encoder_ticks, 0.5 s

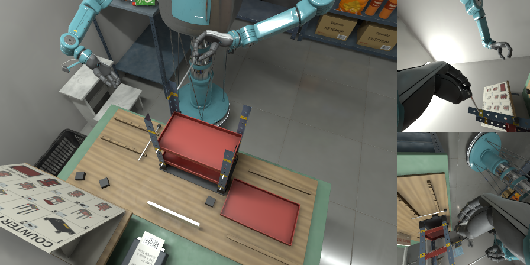R joints 64 26 -57 41 -64 77 -37, 604 -145 1024, 49 86 -15, -64 24 -73, 16, tips 15 31 124, 24 62 125, 7 62 125. L joints 83 76 -116 132 95 38 -81, 445 180 1158, 94 -23 -25, 4 81 -59, 6, tips 16 -36 124, 24 -58 126, 6 -57 124. Torso joints 416. Base. Camera 1089 460 1785, -46 -21 -86, -39 92 -1
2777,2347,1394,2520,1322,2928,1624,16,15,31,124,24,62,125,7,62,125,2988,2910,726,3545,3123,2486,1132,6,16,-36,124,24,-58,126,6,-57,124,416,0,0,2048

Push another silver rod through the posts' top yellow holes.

2777,2347,1394,2520,1322,2928,1624,17,16,31,124,24,61,125,7,62,125,3001,2916,733,3544,3137,2454,1150,0,19,-59,115,21,-45,120,5,-48,120,416,0,0,2048
